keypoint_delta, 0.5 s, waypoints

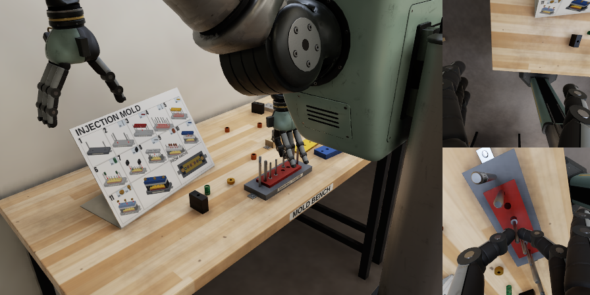R 179 563 1069, 4 100 -8, 44 -9 -89, 1, tips 0 -10 144, 23 83 144, 0 9 146, -23 83 144. L -272 242 687, 0 100 0, 72 0 69, 126, tips 0 76 145, 23 -74 147, 0 -74 147, -23 -74 147. Base. Camera 655, -2 45 89, 100 4 0

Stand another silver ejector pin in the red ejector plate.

R498507499502500496499501504t500506497i500505497m500490496r500505497 L500500500500500499500500499 B500500500
